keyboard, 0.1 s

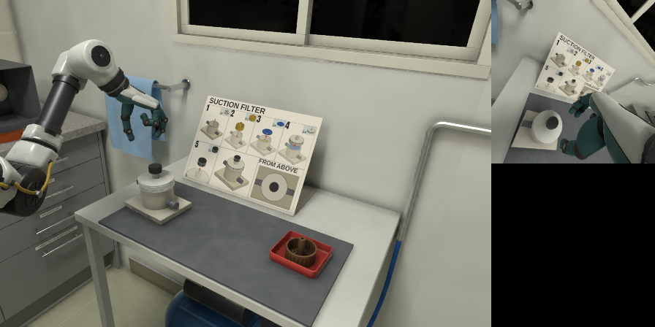R -251 321 849, 0 100 0, 81 0 59, 50, tips 15 14 124, 23 79 126, 6 79 126, -10 41 66, -21 40 59. Base. Camera 568, 2 42 91, 100 -4 0

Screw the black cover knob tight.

> r1 x1
